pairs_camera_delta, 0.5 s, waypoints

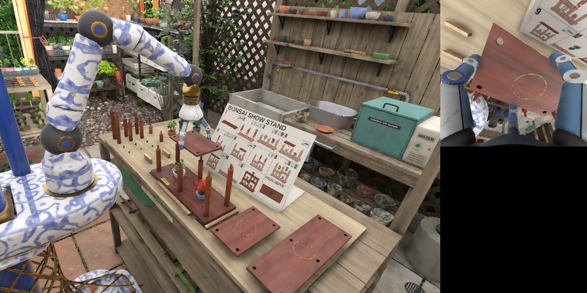R -119 -31 1050, -7 89 46, 64 39 -66, 127, tips 0 -67 149, 64 36 147, -65 35 147. Base. Camera 640, 8 -89 -46

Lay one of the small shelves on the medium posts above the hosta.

position x=-41 y=+12 z=-32 rotation rx=-0.1 ry=-0.1 rz=+0.1 grip=-15 thumb thumb_x=+0 thumb_y=+9 thumb_z=+1 index index_x=-40 index_y=-10 index_z=+2 middle middle_x=+40 middle_y=-11 middle_z=+2 | base forward=+0 left=+0 turn_left=+0.0
